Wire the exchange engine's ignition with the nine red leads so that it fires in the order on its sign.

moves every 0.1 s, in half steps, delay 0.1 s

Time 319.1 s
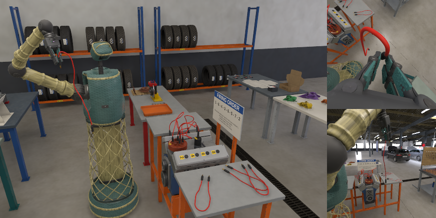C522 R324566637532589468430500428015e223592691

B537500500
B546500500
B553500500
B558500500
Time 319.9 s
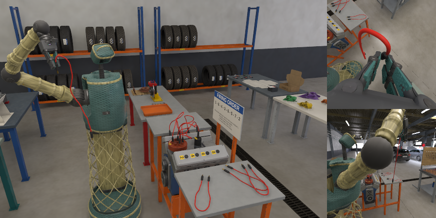C522 R335566596532589469430500428015e234592651

B564500501
B560500500
B555500500
B549500500
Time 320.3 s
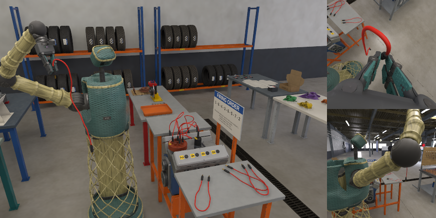C522 R344567566532589469430500428015e243592619

B540500500
B532500500
B522500500
B513500500
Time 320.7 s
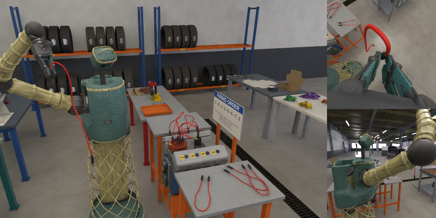C522 R349567550532589469430500428015e247592605

hold
hold
B501500500
B503500500
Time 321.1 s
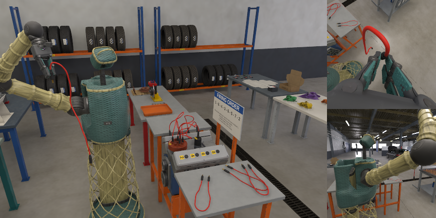C522 R349566549532589469430500428015e248592604

B504500500
B504500500
B505500500
B507500500
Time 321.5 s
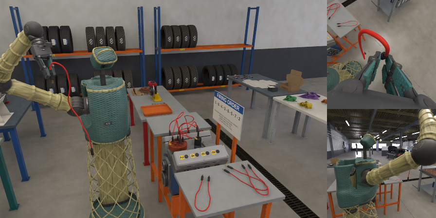C522 R350567547532589469430500428015e248592602

B508500500
B508500500
B509500500
B509500500
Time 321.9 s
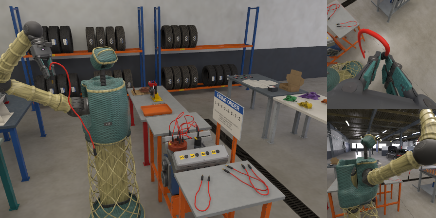C522 R351566544532589469430500428015e249592598

B510500500
B510500500
B511500500
B511500500
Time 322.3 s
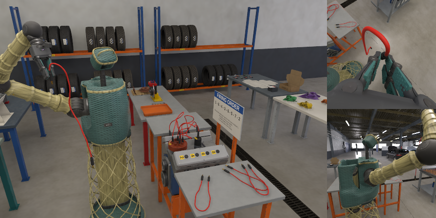C522 R352566541532589469430500428015e250592595

B511500500
B511500500
B511500500
B510500500
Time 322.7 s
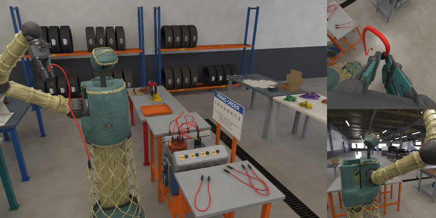C522 R353566536532589469430500428015e251592591

B510500500
B510500500
B509500500
B508500500
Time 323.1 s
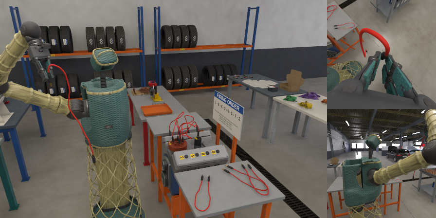C522 R354566532532589469430500428015e253592587

B508500500
B507500500
B506500500
B505500500
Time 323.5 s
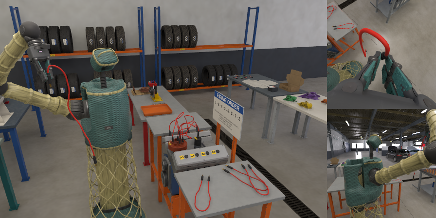C522 R355566529532589469430500428015e254592583

B504500500
B503500500
B502500500
hold
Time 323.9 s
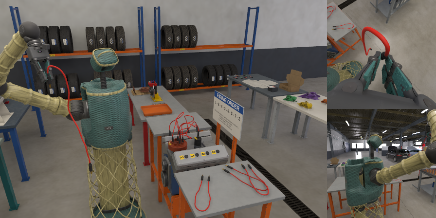C522 R355566527532589469430500428015e254592582

hold
B501500500
hold
B501500500
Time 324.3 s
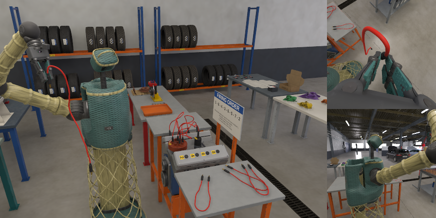C522 R356566527532589469430500428015e254592581

B501500500
B502500500
B502500500
B503500500
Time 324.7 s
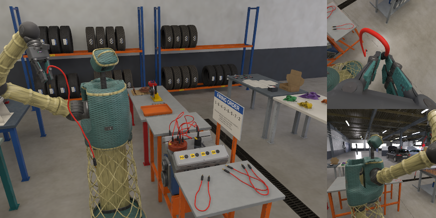C522 R356566526532589469430500428015e254592581

B503500500
B503500500
B503500500
B504500500
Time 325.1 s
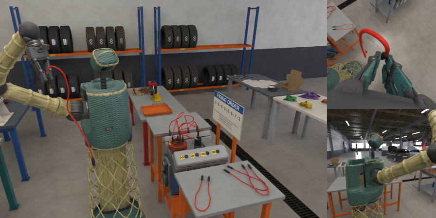C522 R356566525532589469430500428015e255592580

B504500500
B504500500
B505500500
B505500500
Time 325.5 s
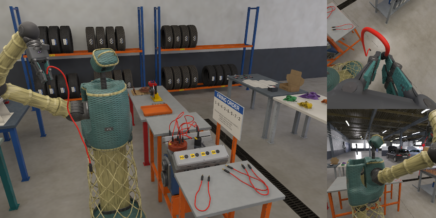C522 R357566523532589469430500428015e255592578

B505500500
B505500500
B505500500
B505500500
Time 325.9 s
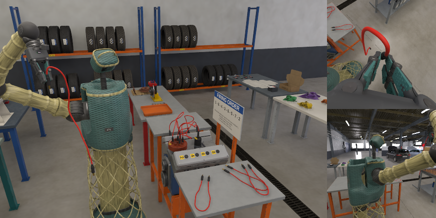C522 R357566521532589469430500428015e256592576

B506500500
B506500500
B505500500
B505500501
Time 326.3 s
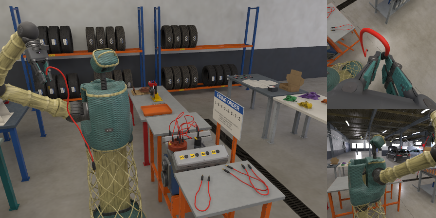C522 R358566519532589469430500428015e256592574

B506500500
B506500500
B505500500
B505500500
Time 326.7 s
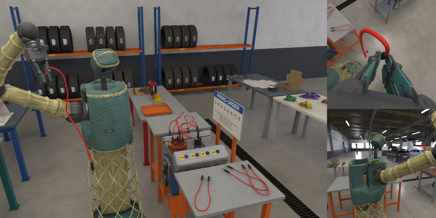C522 R359566516532589469430500428015e257592571

B505500500
B505500500
B505500500
B505500500
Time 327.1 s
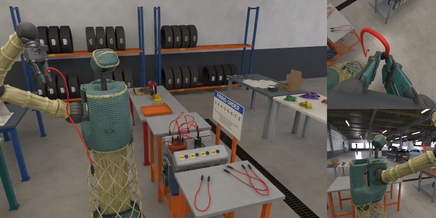C522 R359566514532589469430500428015e258592569

B505500500
B504500500
B504500500
B504500500
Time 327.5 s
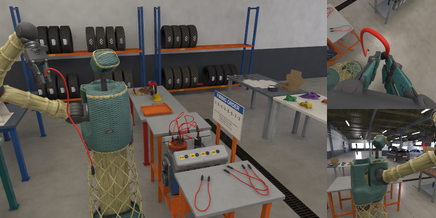C522 R360566512532589469430500428015e258592567

B503500500
B503500500
B503500500
B503500500
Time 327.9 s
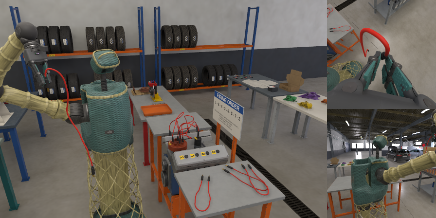C522 R360566511532589469430500428015e259592566

hold
B502500500
hold
hold
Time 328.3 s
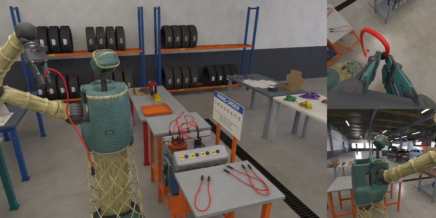C522 R360566510532589469430500428015e259592565

B501500500
hold
B504500500
B512500500
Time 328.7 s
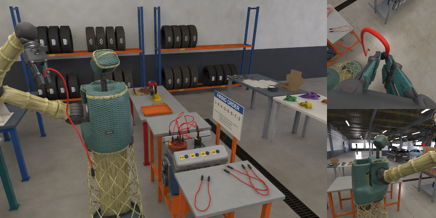C522 R361566510532589469430500428015e259592564

B523500500
B535500500
B544500500
B552500500
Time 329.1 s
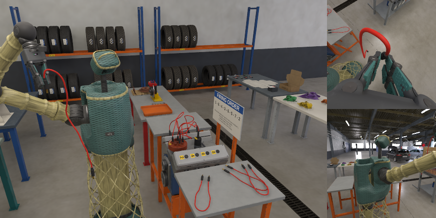C522 R364566499533589468430500428015e263592551

B558500500
B562500500
B562500500
B561500500
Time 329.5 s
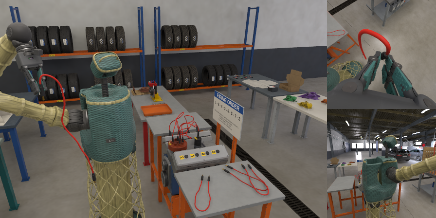C522 R371566474532589469430500428015e270592526

B558500500
B551500501
B542500501
B532500500
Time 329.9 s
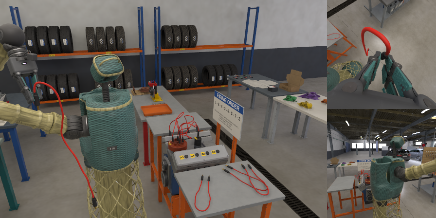C522 R377567453532589469431500428015e275592509

B521500500
hold
B502500503
B500500509
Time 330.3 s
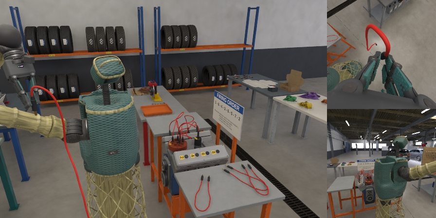C522 R380567444532589469431500428015e278592499

B499500515
B499500522
B500500528
R504498501 B500500534
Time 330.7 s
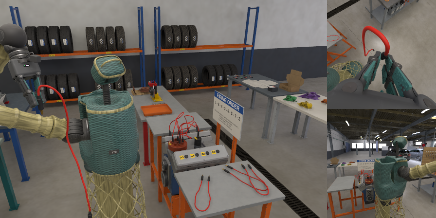C522 R386566444534589470434500425015e283592494

B500500539
B500500545
B500500551
R504500499 B500500556
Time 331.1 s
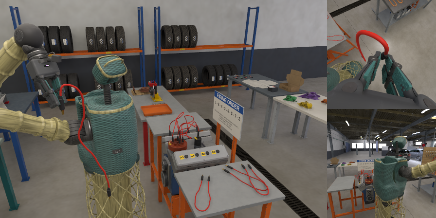C522 R406566443537589474443500418015e297592481

B500500560
B500500565
R504498504 B500500569
B500500574
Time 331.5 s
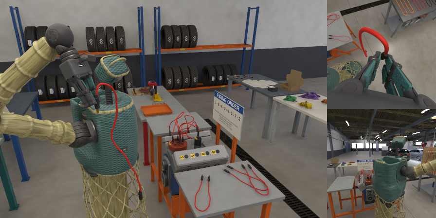C522 R435566445541589481458500409015e321592464

B500500576
R503500503 B500501578
B500501581
B500501583
